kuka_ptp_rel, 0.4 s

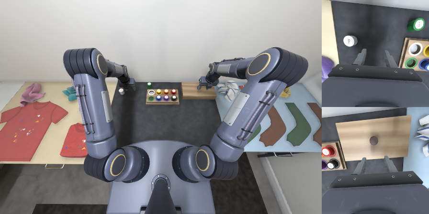R joints 4 39 -11 88 -16 38 -2, 560 -315 928, 21 0 -98, -1 -100 0, 53. L joints -12 50 -25 85 1 33 -6, 585 240 888, 21 -1 -98, -1 -100 0, 53. Torso joints 552. Base. Head 0 60. Camera 40 0 1551, 50 0 -87, 0 -100 0

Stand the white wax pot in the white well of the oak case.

L: PTP_REL {A1 8.59, A2 0.36, A3 2.37, A4 -5.33, A5 0.15, A6 2.44, A7 -6.85}
L: GRIP(56.1)
